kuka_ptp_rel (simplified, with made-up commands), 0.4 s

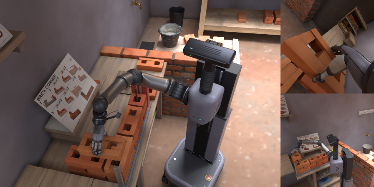R joints 138 47 48 66 -52 -63 -14, 597 -279 335, 0 0 -100, 93 37 0, 81, tips 13 -12 101, 18 99 98, 4 98 100, -10 99 98. Torso joints 679. Base. Camera 976 291 1344, -54 -44 -72, -57 82 -7

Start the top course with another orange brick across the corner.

PTP_REL {A1 1.71, A2 6.01, A3 -4.01, A4 10.59, A5 -5.64, A6 8.49, A7 2.22}
SET_thumb({thumb_x -2.1, thumb_y 1.3, thumb_z -0.8})
SET_index({index_x 1.6, index_y 0.9, index_z -0.1})
